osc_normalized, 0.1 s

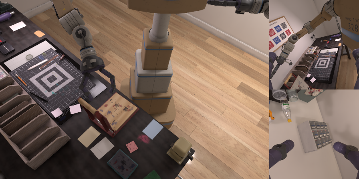R 619 -325 448, 85 29 -45, -15 93 33, 66, tips 0 -42 142, 0 41 143. L 327 98 657, -32 -94 -7, -87 32 -38, 126, tips 0 75 146, 0 -74 147. Camera 1055 -254 1101, -57 7 -82, 5 100 5

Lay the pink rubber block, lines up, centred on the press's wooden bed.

[0.045, 0.052, -0.033, 0.226, 0.072, -0.120, -0.05, 0.000, 0.000, 0.000, 0.000, 0.000, 0.000, 0.000, 0.000, 0.000, 0.000, 0.000, 0.000, -1.00, 0.000, 0.000, 0.000, 0.000, 0.000, 0.000]
